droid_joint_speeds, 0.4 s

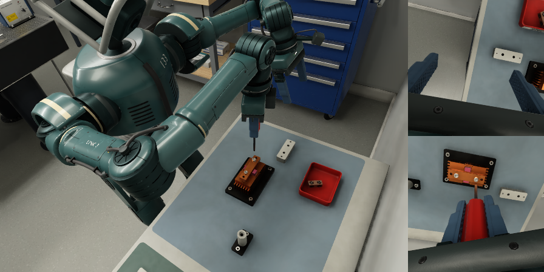R joints 105 4 -81 88 -75 101 -118, 390 58 204, 0 -1 -100, -41 91 -1, 24. L joints 93 70 -71 128 -92 96 57, 400 276 176, 32 0 -95, 1 -100 0, 102. Torso joints 376. Base. Camera 622 -361 704, -48 49 -73, 80 58 -13

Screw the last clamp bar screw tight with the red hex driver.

[-0.02, 0.01, -0.01, 0.01, -0.01, -0.02, -0.01, 1.00, 0.00, 0.00, 0.00, 0.00, 0.00, 0.00, 0.00, 0.07, 0.000, 0.000, 0.000, 0.000]
